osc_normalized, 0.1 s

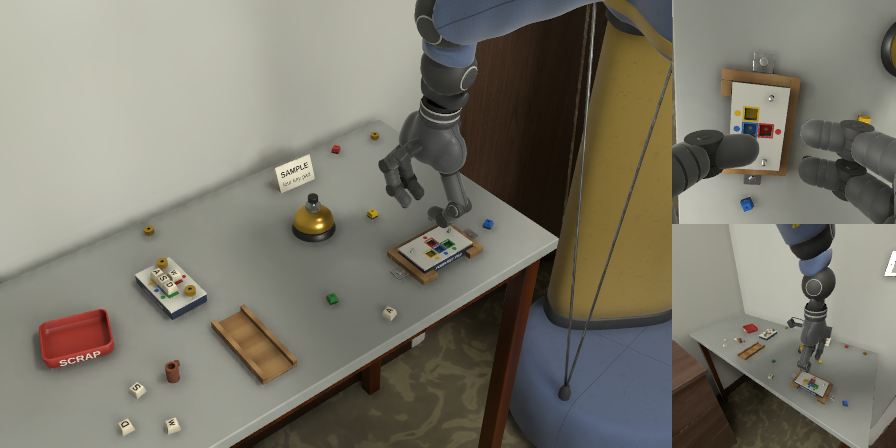R 277 -600 97, -8 -7 -99, -80 -59 11, 29, tips 0 -30 159, 15 21 160, -15 22 160. Camera 1293 -825 919, -77 7 -64, 9 100 0

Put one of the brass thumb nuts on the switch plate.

[-0.033, -0.143, 0.000, 0.014, 0.029, 0.258, 0.71, 0.000, 0.021, 0.001, 0.000, 0.000, 0.000, 0.000, 0.000, 0.000]
